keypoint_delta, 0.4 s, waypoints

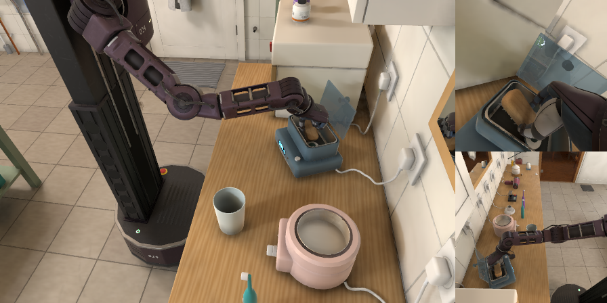R 209 652 743, -4 99 16, 97 0 24, 20, tips 12 16 104, 12 58 105, 5 38 53, -8 34 48, -18 35 43. Camera 753, -5 71 71, 100 6 0

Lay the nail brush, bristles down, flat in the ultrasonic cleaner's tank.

R494503527528502447499502440t501519495i503481494m500500501r500500501l500500500
